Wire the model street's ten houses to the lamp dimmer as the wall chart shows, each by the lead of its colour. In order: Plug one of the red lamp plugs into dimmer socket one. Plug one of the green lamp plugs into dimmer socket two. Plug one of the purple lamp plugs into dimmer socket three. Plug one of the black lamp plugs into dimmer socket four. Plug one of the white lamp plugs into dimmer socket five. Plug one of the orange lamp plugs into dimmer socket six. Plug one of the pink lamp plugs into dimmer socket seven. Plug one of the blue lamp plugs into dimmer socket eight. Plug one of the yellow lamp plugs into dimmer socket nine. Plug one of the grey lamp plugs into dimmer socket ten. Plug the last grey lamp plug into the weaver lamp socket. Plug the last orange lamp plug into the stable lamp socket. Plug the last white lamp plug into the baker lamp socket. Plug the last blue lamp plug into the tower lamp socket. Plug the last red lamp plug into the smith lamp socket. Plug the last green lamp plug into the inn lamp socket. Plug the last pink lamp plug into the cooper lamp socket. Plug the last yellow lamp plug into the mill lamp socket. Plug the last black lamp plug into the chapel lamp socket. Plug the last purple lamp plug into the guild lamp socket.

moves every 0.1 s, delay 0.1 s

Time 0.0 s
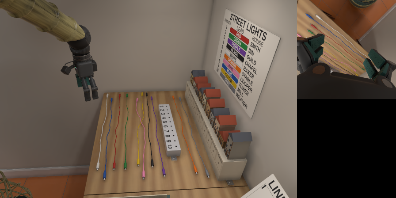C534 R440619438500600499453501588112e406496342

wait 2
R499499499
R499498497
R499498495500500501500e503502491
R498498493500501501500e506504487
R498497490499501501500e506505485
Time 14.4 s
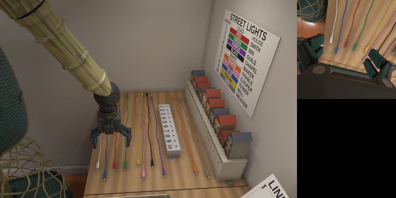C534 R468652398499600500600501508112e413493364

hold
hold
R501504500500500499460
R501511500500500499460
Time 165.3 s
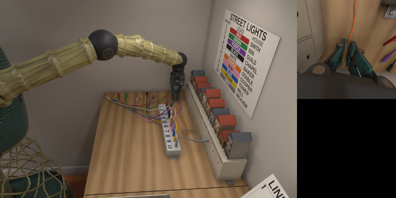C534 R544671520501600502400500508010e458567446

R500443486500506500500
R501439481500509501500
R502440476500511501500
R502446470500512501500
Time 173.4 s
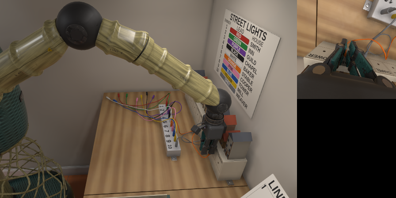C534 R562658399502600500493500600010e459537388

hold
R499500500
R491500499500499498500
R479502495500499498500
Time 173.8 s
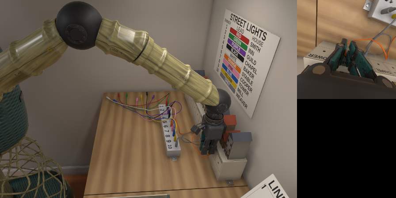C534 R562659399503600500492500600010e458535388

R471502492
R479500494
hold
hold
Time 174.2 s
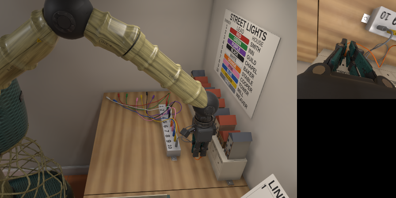C534 R553659396505600501492500600010e454529386

hold
hold
hold
hold
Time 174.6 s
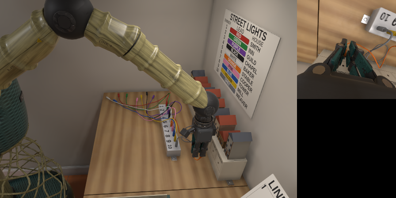C534 R553659396505600500492500600010e454530386

R495504497500500501500
R489507493
R482510488500501501500
R479512486
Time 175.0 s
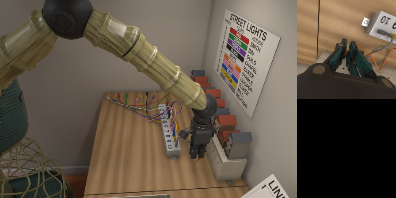C534 R550662394504600500492500600010e454529384

R483515489500500501500
R490516493
R495516497
R498512499
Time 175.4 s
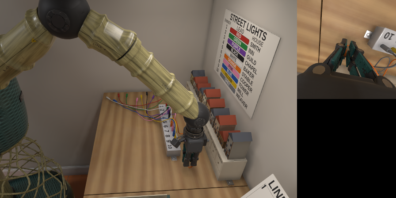C534 R544668390503600500492500600010e454529382

R499507500
hold
hold
R499506500
R499508500
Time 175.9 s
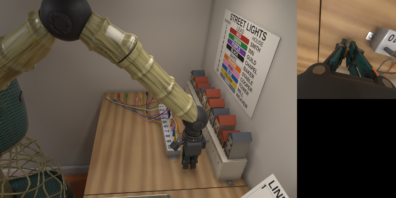C534 R544669390503600501492500600010e454530382

R498511500
R498513500
R499501500
R499500500
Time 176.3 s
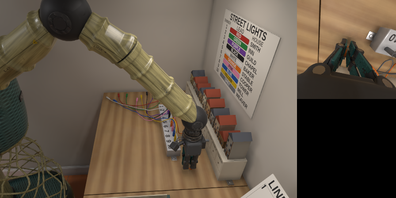C534 R544669390504600500492500600010e454529382

hold
hold
R499501501500500500500
hold
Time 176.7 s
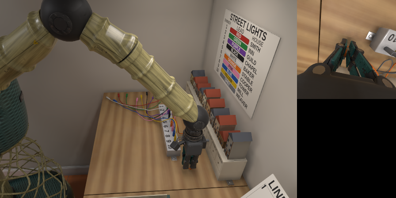C534 R544669390503600500492500600010e454530382

R498502500500500501500
hold
R498501501500500501510
R499501501500500501509
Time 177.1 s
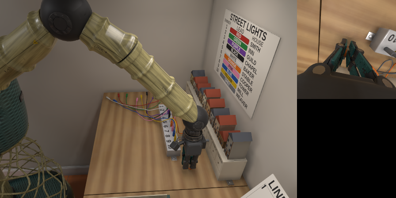C534 R543669390503600500492500600014e454529382

hold
hold
R499498500
R499496500
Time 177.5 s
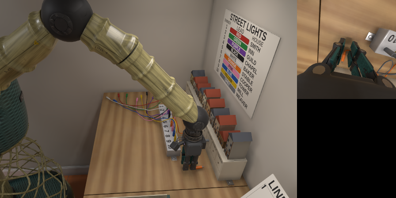C534 R543670390502600501492500600019e454530382

R500496500
R499498500
R499502501499500500540
R499505501499500501540
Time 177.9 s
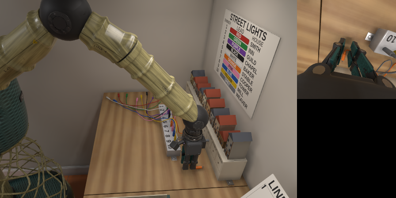C534 R543669390502600500492500600020e454529382

R499506501500500501540
R499503500500500500525
hold
hold
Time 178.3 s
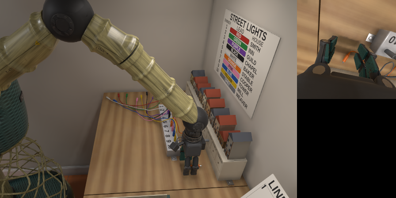C534 R543671390502600500492500600060e455530382

hold
R500500500
hold
hold
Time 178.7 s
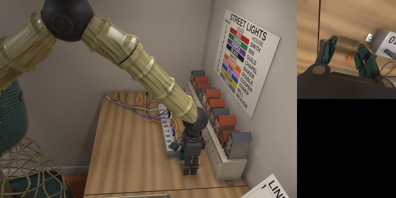C534 R543671390502600500492500600060e455530382

hold
hold
hold
hold
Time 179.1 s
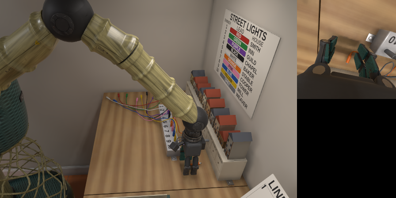C534 R543671390502600500492500600060e455530382

hold
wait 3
R505500504500501500460
R511500507500501500460
R519501511500501501461
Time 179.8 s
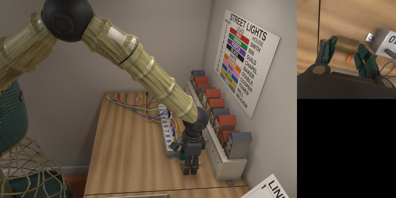C534 R544671391502600500493500600048e456532384

R522501514
R519501512500501501500
R513501509
R506500505
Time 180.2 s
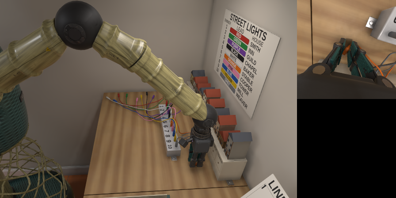C534 R553671395500600500495500600018e460538387

hold
R500499500
hold
hold
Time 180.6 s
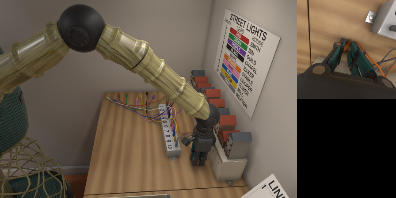C534 R554672396500600500495500600018e460539387

hold
R500500499
hold
hold
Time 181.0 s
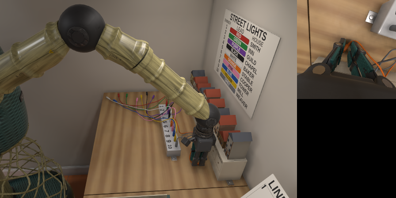C534 R554672396500600500495500600018e460539387

hold
hold
R500500501501501500500
R500502501
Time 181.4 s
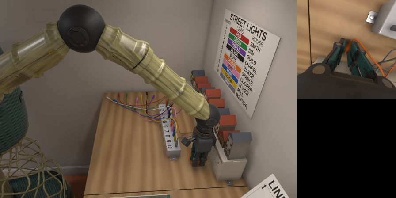C534 R554672396500600500495500600018e460539387

R500504500
R500505501
R500505501
R499499500
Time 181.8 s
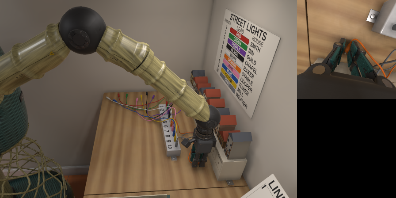C534 R554673396500600501495499600018e461540387

hold
hold
hold
hold
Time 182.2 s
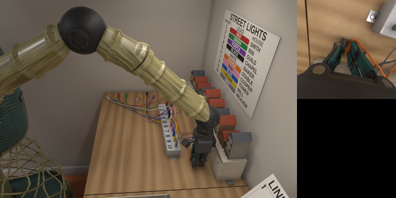C534 R554673396500600501495499600018e461540387

hold
hold
R500499500500500500482
hold
hold
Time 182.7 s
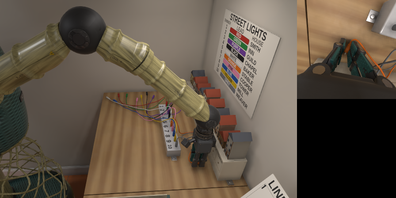C534 R554673396500600501495499600002e461540387

hold
hold
hold
R499493501
R498485500500500500540
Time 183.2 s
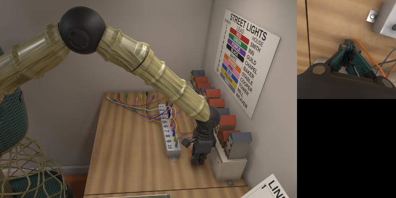C534 R554672396500600501495499600000e460539387

R493478498500500500540
R488476496499500500540
R487479496499500500540
R490485497500500500521
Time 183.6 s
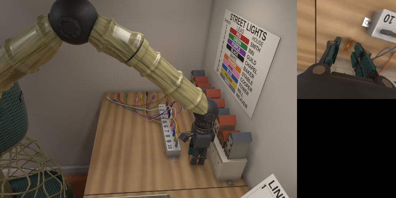C534 R550663395500600500495500600055e455531386

R494493498
hold
hold
hold
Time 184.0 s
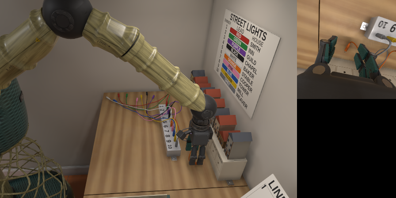C534 R549661394500600500496500600061e454529385

hold
R504499502500506500462
R509500504500512500500
R513503506500516500500
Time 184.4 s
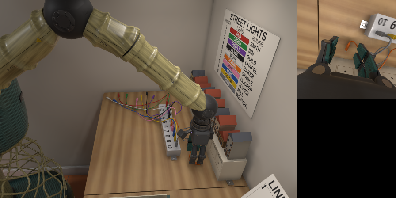C534 R551661395500600500504500600035e455530387

R514507506500517501500
R510513505500512500500
R504519502
R500517500500501500500
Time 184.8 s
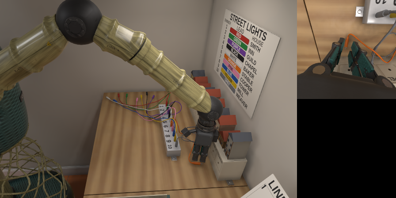C534 R555667397500600500521500598023e459536392

R499512500
R500506500
hold
hold
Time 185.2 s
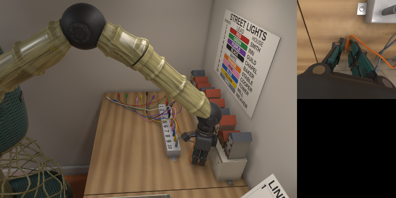C534 R555670397500600501522500598023e460539392

R499500501
R499502501
R499504501499500499500
R500505500
R500505500
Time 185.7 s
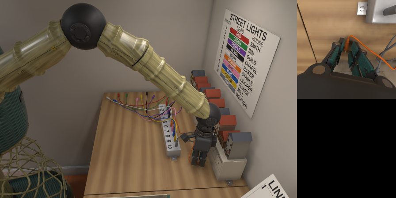C534 R555672397500600500522500598023e460539393

R500505500
R499506500
R499506501
R500505501
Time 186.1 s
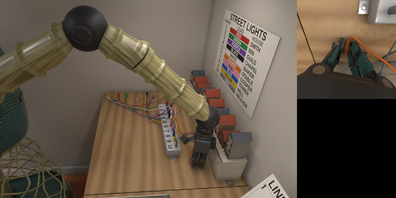C534 R555675397500600500521500598023e461541393

R500504500
R500505500
R500500500
hold
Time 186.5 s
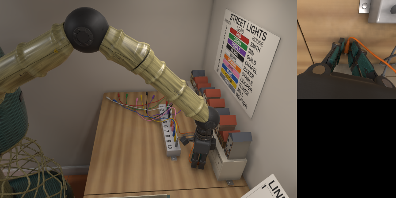C534 R555675397501600500521500598023e461541393

hold
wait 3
R499499500
R499499500500500500478
hold
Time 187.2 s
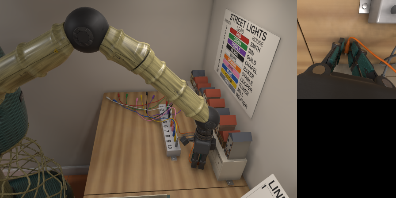C534 R555675397500600500521500598023e461541393

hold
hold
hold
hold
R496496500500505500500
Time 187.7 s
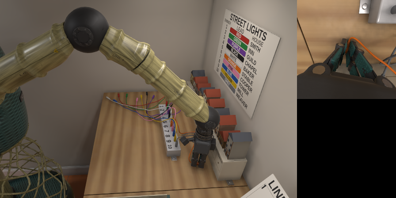C534 R555675397500600500521500598010e461541393

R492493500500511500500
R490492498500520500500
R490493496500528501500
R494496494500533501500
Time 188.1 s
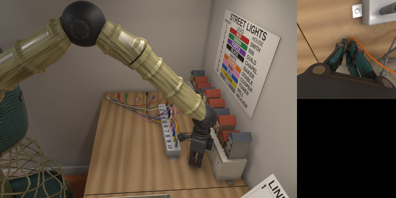C534 R551672396500600500548500588011e459537397

R497498492500535501500
R497499492500535501500
R497498492500536500500
R497498492499536500500
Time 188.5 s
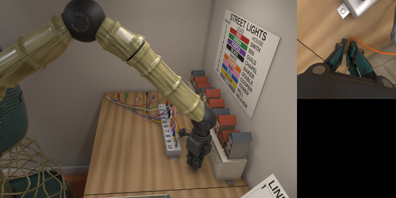C534 R550672392500600500586500550010e458537404

R498499491499534501500
R499501488500529501500
R500503483500522500500
R501505481500516500500
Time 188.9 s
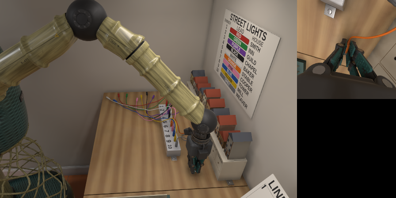C534 R549672386500600500600500509010e458539408

R501506482500511500500
R501506489500506500500
R500505495
R499502498
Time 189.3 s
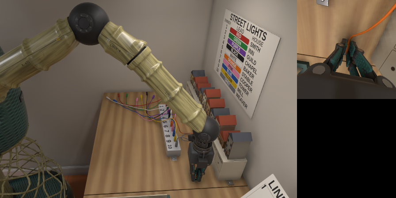C534 R550675381500600500600500498010e460541406

hold
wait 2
R500500500
R500501500500501500530
hold
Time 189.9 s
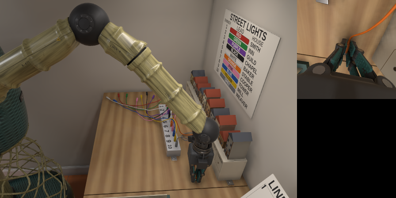C534 R550675381500600500600500498010e460541406

hold
hold
hold
R500496500
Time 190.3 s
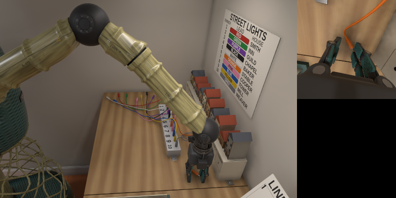C534 R550675381500600500600500497040e460541406

R500494501
R499494501
hold
R500499500
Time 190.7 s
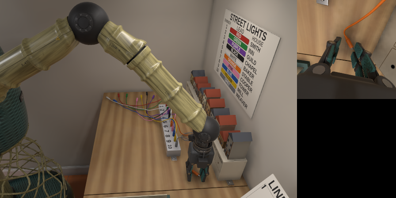C534 R549673381500600500600500497040e459540406

hold
R500500501500500500503
R500500507498500500500
R500500513497500500500
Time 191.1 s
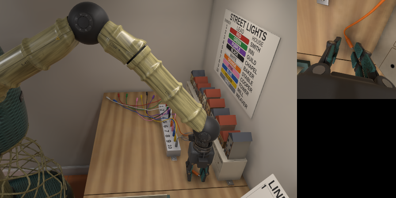C534 R550673381500600500600500497043e459541408

R500499519
R500499520
R500499513
hold
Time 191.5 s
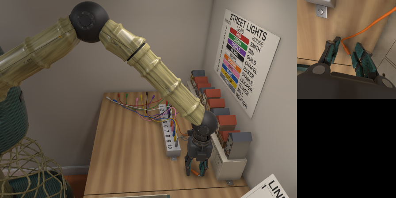C534 R550673389500600498600500497043e458541414

hold
R499500500
hold
hold
